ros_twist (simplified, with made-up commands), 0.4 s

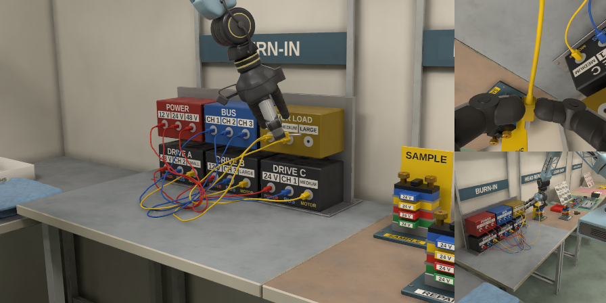R 835 -277 1084, 34 -20 -92, 64 76 7, 7, tips 0 -17 157, 30 125 157, 0 13 159, -30 126 156. Camera -127 -1266 1330, 62 76 -20, 77 -63 -3

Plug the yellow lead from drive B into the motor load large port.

twist: {linear: {x: 0.048, y: 0.028, z: 0.000}, angular: {x: -0.01, y: 0.01, z: 0.72}}
gripper: {position: 0.000}
thumb: {thumb_x: 0.000, thumb_y: 0.000, thumb_z: 0.000}
index: {index_x: 0.000, index_y: 0.000, index_z: 0.000}
middle: {middle_x: 0.000, middle_y: 0.000, middle_z: 0.000}
ring: {ring_x: 0.000, ring_y: 0.000, ring_z: 0.000}
